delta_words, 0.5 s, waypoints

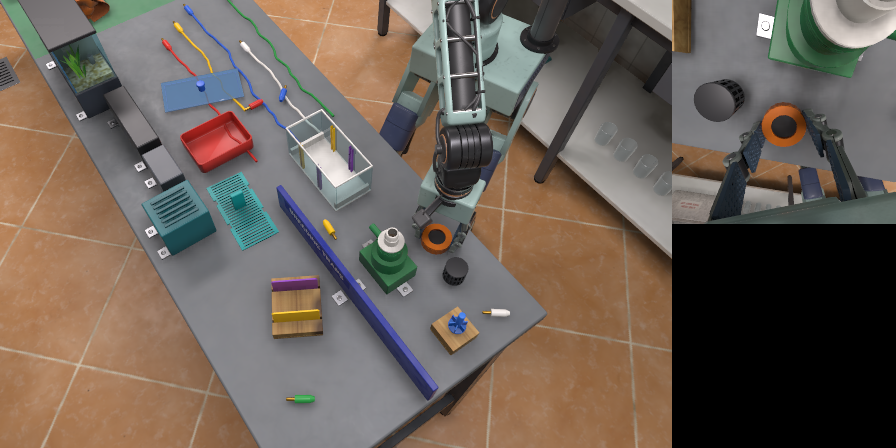R 189 933 517, 1 100 1, -89 0 46, 57. Base. Camera 963, -1 86 50, 100 1 0

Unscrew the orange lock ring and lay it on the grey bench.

R down 7 close 11
